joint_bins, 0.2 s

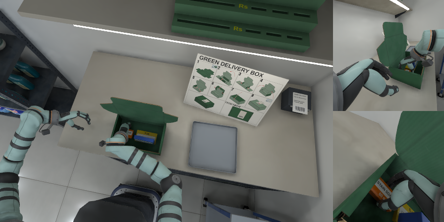R joints 58 10 -56 85 48 -107 103, 512 53 870, 0 0 -100, 100 -1 0, 40, tips 13 11 105, 18 64 105, 3 64 105. L joints 30 50 -8 96 123 -86 21, 485 223 989, -25 -56 -79, -81 57 -15, 27, tips 12 -19 105, 18 -59 105, 3 -59 105. Torso joints 268. Base. Camera 314 -193 1861, 34 6 -94, 19 -98 1

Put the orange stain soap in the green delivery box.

128 128 128 128 128 128 128 80 127 123 129 128 131 128 128 130 128 128 128 128 128 128 128 128 85 128 128 128 128 128 128 128 128 128 128 128 128 128
